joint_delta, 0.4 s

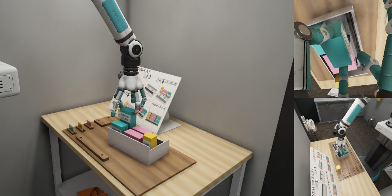R joints 12 44 102 0 35 59, 586 -108 160, 0 0 -100, 32 -95 0, 59, tips 0 -38 146, 90 -29 145, 20 28 145, -23 34 147, -89 -29 145. Torso joints 885. Base. Camera -63 -767 518, 72 62 -32, 67 -74 4

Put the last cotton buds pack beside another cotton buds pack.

R493535492490476520485t500505499i500500500m500500500r503492498l500500500 B500500500
